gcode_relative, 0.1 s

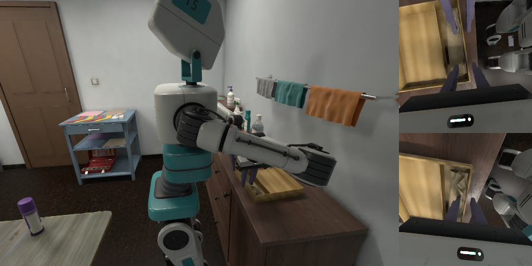R 323 1 43, 0 25 -97, -100 -5 -2, 31. L 322 125 53, -1 -31 -95, -100 -4 2, 40. Base. Camera -10 -725 588, 14 93 -35, 99 -15 -2

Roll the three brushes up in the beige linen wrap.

T1 G91 G1 X-0.1 Y1.1 Z-3.0 A0.6 B-0.3 C0.0 S31.0
T2 G91 G1 X0.3 Y0.2 Z-6.1
